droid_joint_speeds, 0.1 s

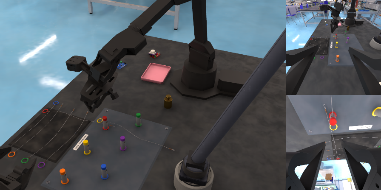R joints 58 15 101 -20 58 75, 337 -131 79, 32 -3 -95, 13 99 1, 34. L joints 17 4 120 79 70 56, 357 183 180, -9 -93 -35, -99 12 -6, 66. Camera -17 511 677, 23 -76 -61, -96 -30 0

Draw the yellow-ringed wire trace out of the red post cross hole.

[0.07, 0.04, 0.17, -0.06, -0.24, 0.20, 0.48, 0.00, 0.00, 0.00, 0.00, 0.00, 0.00, 0.00]
